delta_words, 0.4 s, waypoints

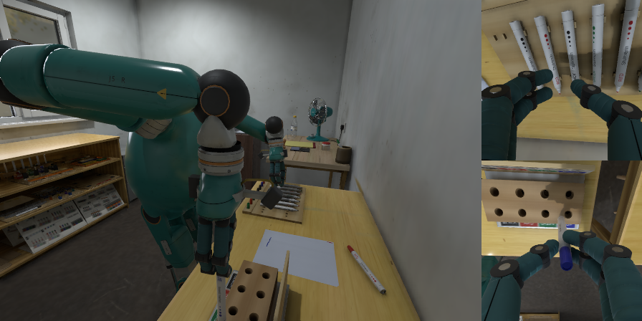R -27 240 273, -1 100 -1, -24 -2 -97, 3, tips 0 -11 146, 12 9 147, -12 10 148. L 165 335 823, 13 97 -23, 53 13 84, 20, tips 0 19 146, 12 -18 147, -12 -18 146. Base. Camera 428, 0 28 96, 100 -1 0

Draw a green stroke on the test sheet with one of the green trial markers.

R left 3 down 1 near 9 tipaway 0 close 3t500505498i500497499m500494498 L right 7 down 11 away 37 tipaway 11 ccw 10 tipleft 8i500501500m500501500
